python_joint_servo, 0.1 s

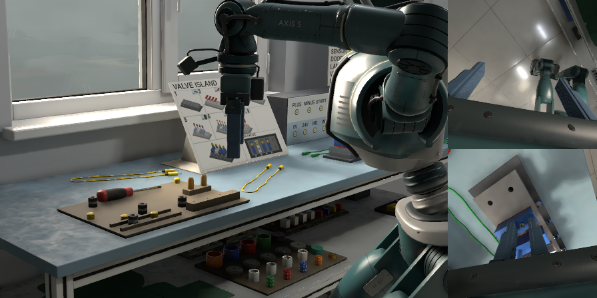R joints 89 124 -94 49 -88 87 73, -48 -793 85, -1 -1 -100, -53 85 0, 19. L joints -5 115 21 114 119 -93 30, 348 370 259, 0 0 -100, 0 -100 0, 110. Torso joints 302. Base. Camera 287 1441 475, 7 -98 -21, -100 -8 1
right.servo_j([1.562, 2.162, -1.635, 0.862, -1.533, 1.517, 1.278])
right.gripper.move(0.019)
left.servo_j([-0.086, 2.012, 0.363, 1.989, 2.078, -1.617, 0.532])
left.gripper.move(0.110)
torso.move(0.302)
base.move(0.000, 0.000, 0.000)

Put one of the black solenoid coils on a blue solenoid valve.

right.servo_j([1.505, 2.175, -1.563, 0.885, -1.521, 1.554, 1.262])
left.servo_j([-0.086, 2.011, 0.362, 1.988, 2.078, -1.617, 0.531])
